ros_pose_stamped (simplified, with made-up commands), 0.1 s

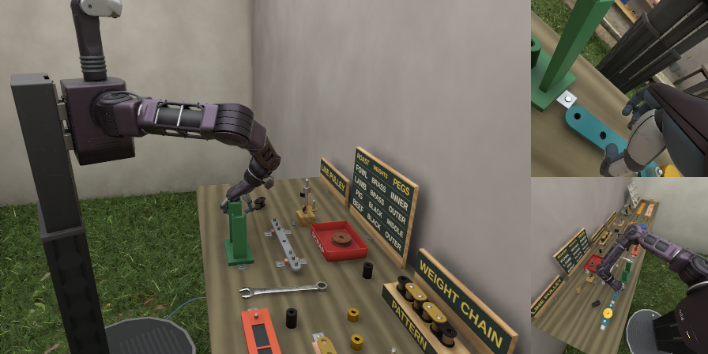R 368 -235 48, 2 4 -100, -92 39 -1, 27, tips 13 12 91, 13 66 92, 6 36 62, -8 34 56, -17 33 50. Base. Camera -107 -1163 593, 49 79 -37, 85 -53 0
pose: {position: {x: 0.3675, y: -0.2349, z: 0.0480}, orientation: {x: -0.552, y: 0.833, z: 0.010, w: 0.021}}
gripper: {position: 0.0269}
thumb: {thumb_x: 0.0129, thumb_y: 0.0118, thumb_z: 0.0911}
index: {index_x: 0.0131, index_y: 0.0664, index_z: 0.0918}
middle: {middle_x: 0.0057, middle_y: 0.0363, middle_z: 0.0624}
ring: {ring_x: -0.0081, ring_y: 0.0340, ring_z: 0.0558}
little: {little_x: -0.0174, little_y: 0.0333, little_z: 0.0497}
base: {forward: 0.0000, left: 0.0000, turn_left: 0.000}

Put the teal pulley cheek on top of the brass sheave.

pose: {position: {x: 0.3675, y: -0.2351, z: 0.0350}, orientation: {x: -0.564, y: 0.826, z: 0.001, w: 0.003}}
gripper: {position: 0.0267}
thumb: {thumb_x: 0.0130, thumb_y: 0.0121, thumb_z: 0.0910}
index: {index_x: 0.0131, index_y: 0.0660, index_z: 0.0914}
middle: {middle_x: 0.0057, middle_y: 0.0363, middle_z: 0.0625}
ring: {ring_x: -0.0081, ring_y: 0.0333, ring_z: 0.0553}
little: {little_x: -0.0180, little_y: 0.0333, little_z: 0.0493}
base: {forward: 0.0001, left: -0.0003, turn_left: 0.000}
